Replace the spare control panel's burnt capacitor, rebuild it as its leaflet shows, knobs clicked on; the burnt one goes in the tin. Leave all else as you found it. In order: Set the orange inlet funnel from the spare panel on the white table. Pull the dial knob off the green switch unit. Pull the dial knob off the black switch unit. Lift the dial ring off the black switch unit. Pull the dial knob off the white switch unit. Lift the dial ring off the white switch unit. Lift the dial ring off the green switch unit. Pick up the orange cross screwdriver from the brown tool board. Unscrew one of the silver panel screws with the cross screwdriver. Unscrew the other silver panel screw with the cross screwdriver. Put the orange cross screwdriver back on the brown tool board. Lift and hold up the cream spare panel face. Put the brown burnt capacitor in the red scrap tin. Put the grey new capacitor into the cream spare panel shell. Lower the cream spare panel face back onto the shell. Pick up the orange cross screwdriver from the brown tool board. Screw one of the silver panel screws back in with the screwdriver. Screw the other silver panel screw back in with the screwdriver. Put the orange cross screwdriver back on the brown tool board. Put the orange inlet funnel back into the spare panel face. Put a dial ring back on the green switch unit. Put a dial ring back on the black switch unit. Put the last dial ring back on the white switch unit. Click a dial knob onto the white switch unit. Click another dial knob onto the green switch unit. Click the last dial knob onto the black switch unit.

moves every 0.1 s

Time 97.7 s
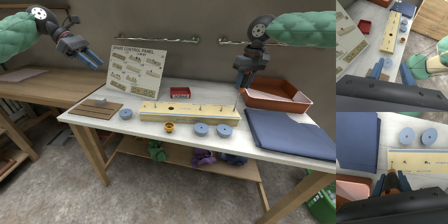C536 R583565386500600500404500474033e671507294 L432544391571571495493500400044e324551299

R499501499500441500500e499512510
R500501499500442500500
R499501498500443500500e499511508
R500501498500442500500
R500501497500442500500e500512507
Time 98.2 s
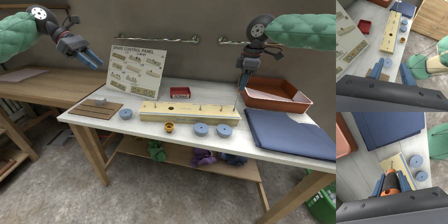C536 R582565386500600500477500403033e672512296 L432543391571571495493500400044e324550299

R501501497500443500500
R501501497500443500500e500511507
R501501497500444500500
R501501497500444500500e500510506
R502501498500444500500
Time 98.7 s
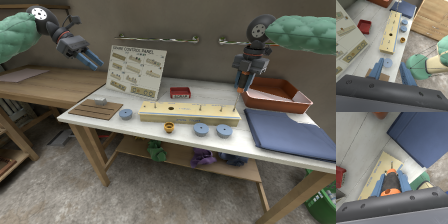C536 R582565385500600500572500430033e674518297 L432544391571571495493500400044e324551299

R502501498500444500500e500510505
R502501498500445500500
R502501498500445500500e500510505
R502501498500463500500
R501501499500485500500
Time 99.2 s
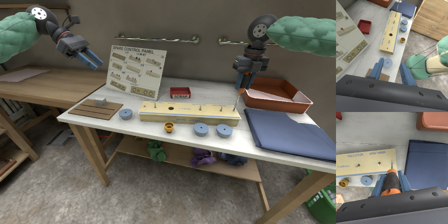C536 R583565384500600501600500506033e675521298 L432543391571571495493500400044e324551299

R501501499
hold
hold
R501498499500505500500
R501494499500513501500
R500493499500528501500e496494503
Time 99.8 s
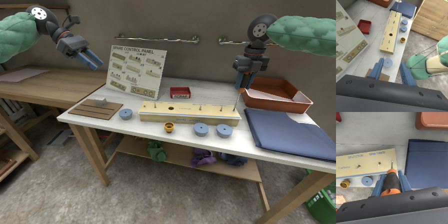C536 R583565384500600500600500498033e675521298 L432543391571571495493500400044e324550298

R499495499500545500500e495490503
R499497500500554500500e494490504
R500498501500556500500
R500499501500556500500e495493504
R501500500500555500500
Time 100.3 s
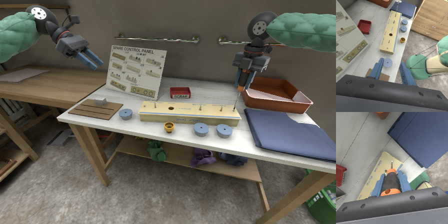C536 R582564385500600500557500418033e673516297 L432543391571571495493500400044e324550298

R501498500500556500500e495491503
R501499500500557500500
R501498500500556500500e494490503
R502499500500555500500
R502498500500556500500e495491502
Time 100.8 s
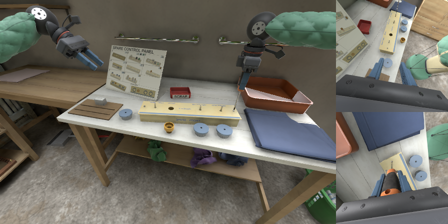C536 R582564386500600500458500409033e672511296 L432544391571571495493500400044e324551298

R502499500500556500500e494489502
R502498500500557500500
R503498499501557500500e495490501
R503499499501555500500
R502498498500554500500e494489501
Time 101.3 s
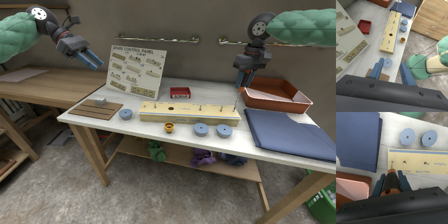C536 R583564386500600500400500491033e671506294 L432544391571571495493500400044e324551298

R502499498500556501500
R502499498500556500500e494488500
R503499498500556500500
R502498497500557500500e492486500
R501499497500556500500
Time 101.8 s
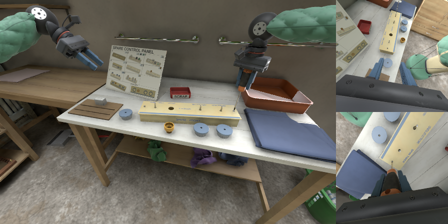C536 R584564385500600500442500582033e669499291 L432543391571571495493500400044e324550298

R500498497501554500500e492486501
R501501498501537500500
R501504498500513500500
R501505499500484500500e499507508
R501502500500458500500e501512509
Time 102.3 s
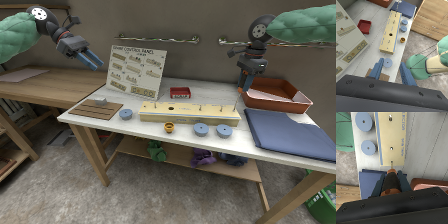C536 R584565385501600501482500598033e668496291 L432544391571571495493500400044e324551299

R501501501499445500500
R501501501499442500500e502517511
R500501500500443500500
R500501500500442500500e502515509
R500501500500441500500
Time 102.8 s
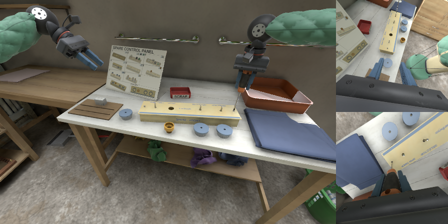C536 R583565386500600500406500534033e670503293 L432543391571571495493500400044e324550299

R500501500500442500500e500513510
R500501499500443500500
R499501499500443500500e500512509
R499501498500441500500
R499501498500442500500e499512509
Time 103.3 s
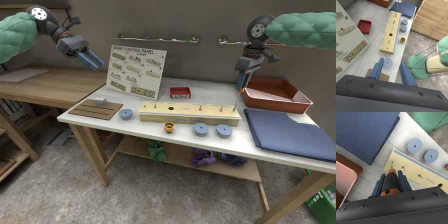C536 R583565386500600500425500434033e672510295 L432544391571571495493500400044e324551299

R500501498500442500500
R500501498500443500500e499511508
R500501498500444500500
R500501497500445500500e500511507
R501501497500445500500
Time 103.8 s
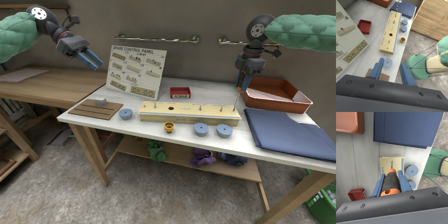C536 R582565385501600500521500402033e673515297 L432543391571571495493500400044e324551299

R502501497500445501500e501512505
R502501498500444501500
R502501498500444500500e499510506
R501501498500444500500
R502501498500444500500e500509505
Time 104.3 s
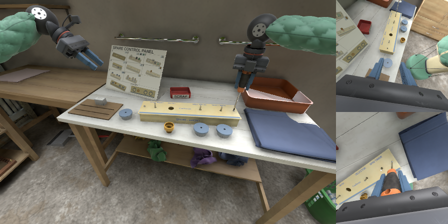C536 R583565385500600500594500467033e674520298 L432543391571571495493500400044e324550299

R502501498500455500500
R501501498500477500500
R501501499
hold
hold
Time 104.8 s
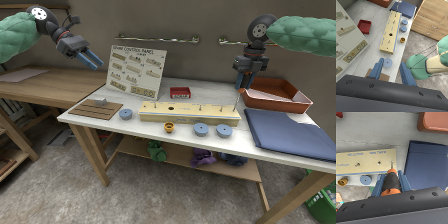C536 R583565384500600500600500507033e675521298 L432544391571571495493500400044e324551299

R501497499500506500500
R501493499500516500500
R500493499500533500500e496493503
R499496499501547500500e495489502
R499498500501554500500e495491503
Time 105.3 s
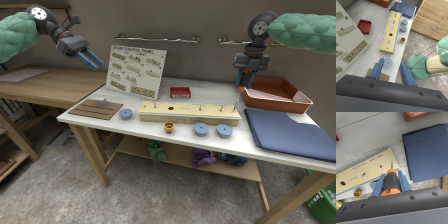C536 R582564384500600500593500462033e674518297 L432543391571571495493500400044e324550298

R500498500500555500500
R501499500500556500500e495493504
R501499501500556500500
R500498501500556501500e495490502
R501499500500556501500
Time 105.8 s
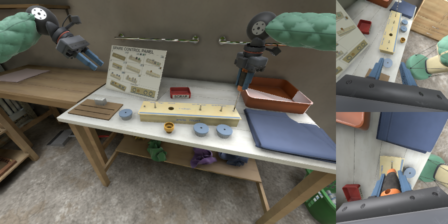C536 R582564385500600500514500401033e673514297 L432544391571571495493500400044e324551298

R502498500501556500500e495490501
R502499500500556500500
R502499500500556500500e494490503
R502499500500556500500
R502498499500556500500e494490502
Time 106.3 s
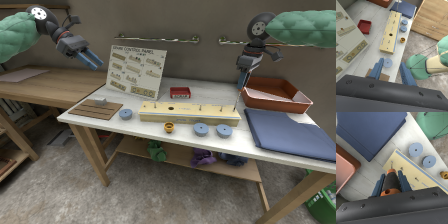C536 R583564386500600500421500438033e671508295 L432544391571571495493500400044e324551298

R503499499500555500500
R503498499500555500500e494489501
R502499498500557500500
R502498498501555500500e494488500
R502499498501556500500
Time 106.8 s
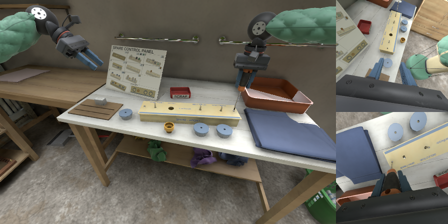C536 R583564386500600500407500536033e670502293 L432543391571571495493500400044e324550298

R502498497500556500500e493487500
R502499497500556501500
R501498498501556501500e492486500
R501500498500552500500
R500502498500532500500
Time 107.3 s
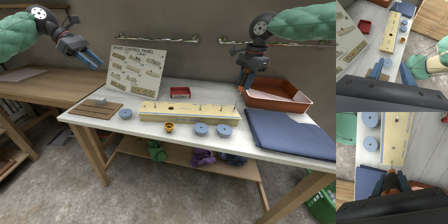C536 R584564385500600500483500599033e667495290 L432543391571571495493500400044e324550299

R501505498500508500500e501511509
R501503499500484500500e506522511
R502502500500465500500
R501501500500454501500e502516510
R501501500500448500500
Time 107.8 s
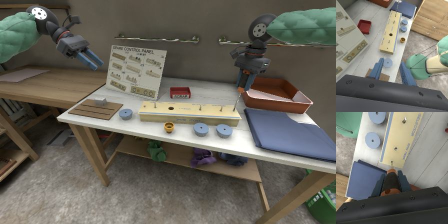C536 R584565385500600500450500587033e670502292 L432544391571571495493500400044e324551299

R500501500500445500500e500513510
R500501500500444500500
R500501500500445500500e500514510
R500501500500444500500
R499501500500442500500e499512510
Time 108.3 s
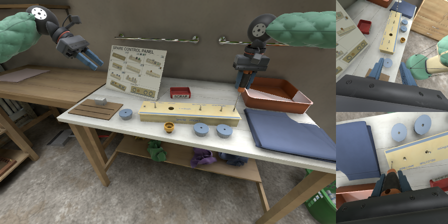C536 R583565386500600500400500504033e672508295 L432543391571571495493500400044e324551299

R499501499500443500500
R499501499500444500500e499510508
R499501498500444500500
R499501498500444500500e499511508
R500501498500444500500
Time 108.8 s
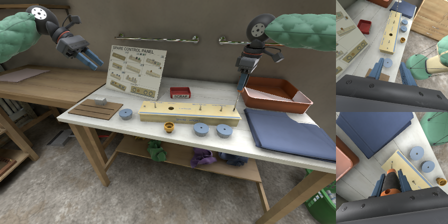C536 R582565386500600500447500415033e673513297 L432543391571571495493500400044e324550299

R500501498500443500500e500511507
R501501497500442500500
R501501497500445500500e500510506
R501501497500447500500e498503504
R501501498500448500500e497500504
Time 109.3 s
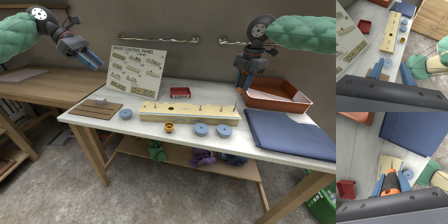C536 R582565385500600500545500411033e674517297 L432544391571571495493500400044e324551299

R501501498500446500500
R501501498500444500500e500511506
R502501498500444500500
R502501498500442500500e500510505
R502501498500443500500
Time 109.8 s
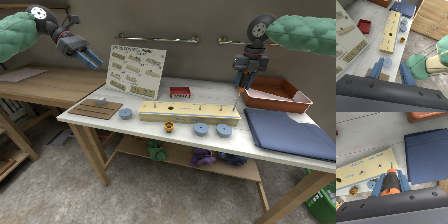C536 R583565384500600500600500490033e674521298 L432543391571571495493500400044e324550299

R502501498500451500500e499507505
R502501499500474500500
hold
hold
R501497499500507500500
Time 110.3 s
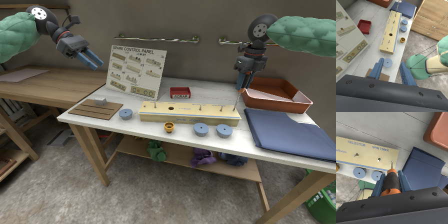C536 R583565384500600500594500534033e675522298 L432543391571571495493500400044e324551299

R500491499500512500500
R498476499500509500500
R494466498500505501500
R486471498500511505500e492489507
R478484499500520509500e493493507
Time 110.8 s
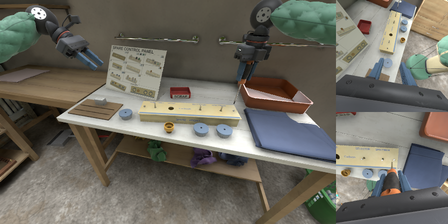C536 R580554384497600500599503516033e673518299 L432543391571571495493500400044e324550298

R469494501499528512500e493499510
R461497501497533514500e492501512
R457497500495534515500e491500513
R456497500494534516500e491501513
R458496500492533516500e491500512
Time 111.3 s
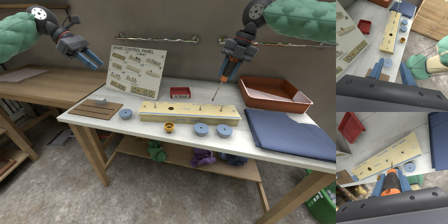C536 R559553385474596502587525458033e669516303 L432544391571571495493500400044e324550298

R458496499490533516500 L504498498
R457496499488532516500 L520498498
R457497500487531516500e490502514 L539497497
R459497501485530517500e489500514 L552497496500501501500
R458496500483529517500e489500514 L558497495
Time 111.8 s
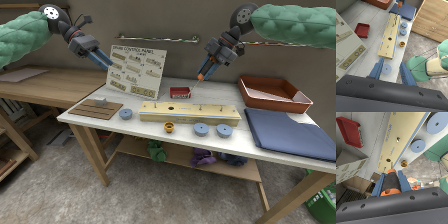C536 R536551385449586504539528412033e665515308 L446543390570571495493500400044e329550306

R459496499482528516500e488502515 L560497495
R462496499482525515500e488501514 L559497495
R468496499485520513500 L560496495
R476496499488515510500 L560496495e531496537
R487498499493509506500 L561497495e534494537
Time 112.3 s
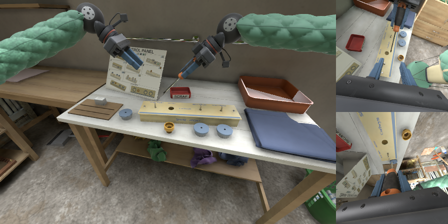C536 R517550385431572506494502400033e660514313 L479542388570571494492500400044e343547325

L558497496500501499500e535493535
R500498498500500501500 L553497496e534495532
L543497496e530495526
L524498497e518498515
R500498499 Le508503507
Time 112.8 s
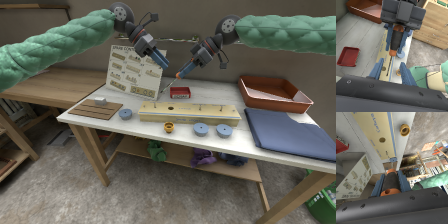C536 R515550385429571506492500400033e659514313 L503542386570571493491499400044e356542338

hold
hold
hold
hold
L509508498
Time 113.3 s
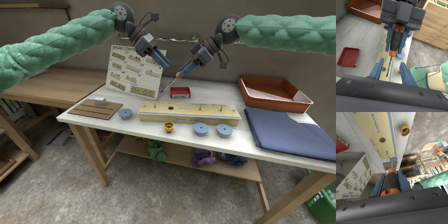C536 R515550385430571506492500400033e660514313 L503542387571571494491500400044e356542338

L518518496500499499500
L523522496
L521519497
L516514497
L511510497e507504506
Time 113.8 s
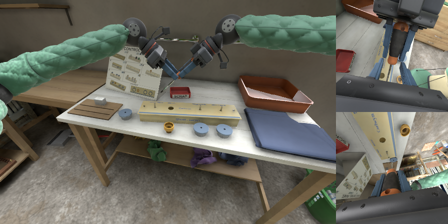C536 R515550385430571506492500400033e660514313 L513552385571570494492499400044e361546342

L506504498
hold
hold
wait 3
L499499499
hold
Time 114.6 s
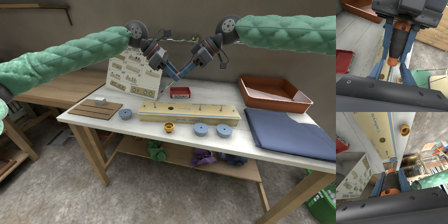C536 R515550385430571506492500400033e660514313 L514553385571570494492500400044e362546343

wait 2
L500499499500500500460
L500499499500500500460
L500498499501500500460
L500498499
L500498499500500500473
hold
L500499499
